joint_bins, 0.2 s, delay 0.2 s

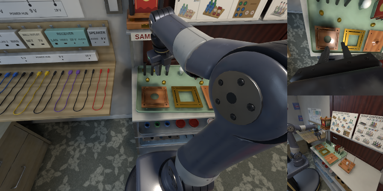R joints -11 11 84 -10 79 -7, 456 39 202, 15 -14 -98, 32 -93 18, 40. Torso joints 379. Base. Camera 16 149 578, 62 -4 -78, -6 -100 0

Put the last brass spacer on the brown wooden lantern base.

128 128 128 128 128 128 92 113 128 128 128
